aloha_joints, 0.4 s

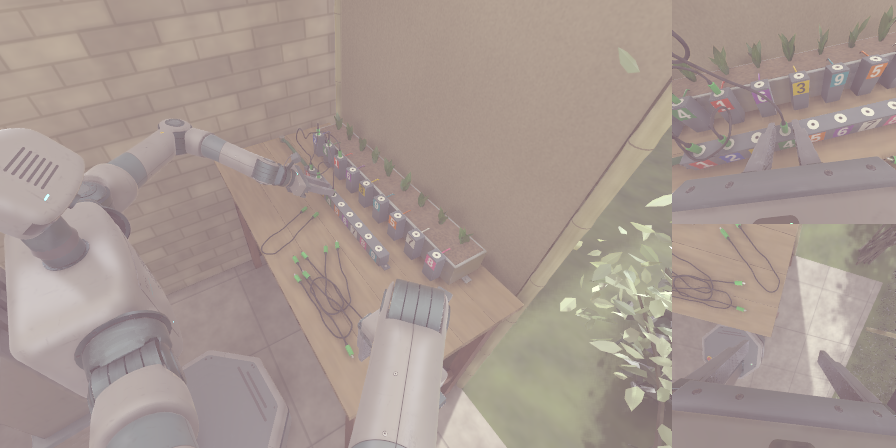R joints -4 115 15 124 -63 84 -143, 406 -445 260, 0 0 -100, 0 -100 0, 128. L joints 76 52 -91 114 -155 55 72, 739 225 81, 80 -17 -57, -21 -98 -1, 30. Torso joints 636. Base. Camera 219 -554 885, 40 56 -73, 81 -59 -1
[1.330, 0.900, -1.589, 1.998, -2.700, 0.957, 1.250, 0.24, -0.077, 2.013, 0.269, 2.158, -1.104, 1.470, -2.501, 1.00, 0.636, 0.000, 0.000, 0.000]

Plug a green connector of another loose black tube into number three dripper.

[1.479, 0.929, -1.692, 2.119, -2.610, 1.062, 0.936, 0.24, -0.077, 2.014, 0.269, 2.157, -1.104, 1.470, -2.502, 1.00, 0.635, 0.000, 0.000, 0.000]
